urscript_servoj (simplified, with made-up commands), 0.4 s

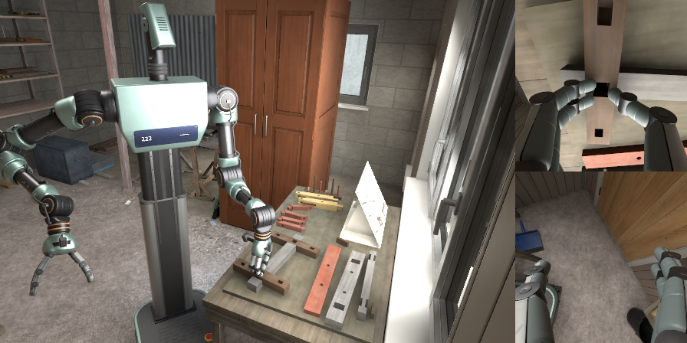R joints -44 62 127 10 -45 127, 378 -389 199, 59 -5 -80, 21 -95 22, 126, tips 0 -75 146, 12 74 147, -12 74 147. L joints 3 1 89 1 -92 -60, 431 245 75, 0 0 -100, -50 87 0, 15, tips 0 17 143, 12 -14 145, -12 -16 145. Torso joints 879. Base. Camera 1315 -226 915, -82 41 -40, 44 90 3
right: servoj([-0.7594, 1.0823, 2.2123, 0.1802, -0.7785, 2.2131])
right: rq_move(0)
right: set_thumb([0.000, -0.075, 0.146])
right: set_index([0.012, 0.074, 0.147])
right: set_middle([-0.012, 0.074, 0.147])
left: servoj([0.0446, 0.0220, 1.5598, 0.0219, -1.6048, -1.0487])
left: rq_move(224)
left: set_thumb([0.000, 0.017, 0.143])
left: set_index([0.012, -0.014, 0.145])
left: set_middle([-0.012, -0.016, 0.145])
set_torso([0.879])
set_base([0.000, 0.000, 0.0000])

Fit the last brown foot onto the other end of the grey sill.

right: servoj([-0.7567, 1.0804, 2.2106, 0.1837, -0.7788, 2.2088])
left: servoj([0.0495, 0.0217, 1.4996, 0.0203, -1.5507, -1.0500])
left: rq_move(255)
left: set_thumb([0.000, -0.005, 0.134])
left: set_index([0.012, 0.002, 0.139])
left: set_middle([-0.012, 0.002, 0.139])
set_base([0.000, 0.000, -0.0001])
